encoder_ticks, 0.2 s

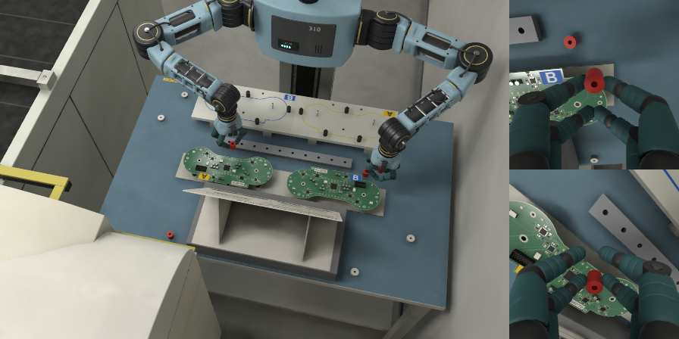R joints 89 56 -99 125 84 -84 -63, 380 -180 106, -1 -2 -100, -67 74 -1, 13, tips 18 -16 130, 19 13 128, -19 16 131, -19 -16 131. L joints 108 75 -120 119 88 -77 -52, 402 313 106, 1 0 -100, 9 100 0, 14, tips 19 15 131, 19 -15 130, -19 -6 128, -19 6 128. Torso joints 739. Base. Camera 1272 155 1526, -49 -14 -86, -23 97 -3
3059,2684,923,3467,3001,1097,1332,13,18,-16,130,19,13,128,-19,16,131,-19,-16,131,3281,2903,684,3407,3045,1171,1459,14,19,15,131,19,-15,130,-19,-6,128,-19,6,128,739,0,0,2048

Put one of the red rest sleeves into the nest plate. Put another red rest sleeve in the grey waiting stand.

3040,2559,937,3501,2995,1091,1588,0,18,4,120,19,-14,112,-19,-17,111,-19,16,111,3274,2906,690,3487,3031,1168,1349,0,19,7,128,20,-1,124,-19,-1,126,-19,1,126,739,0,0,2048
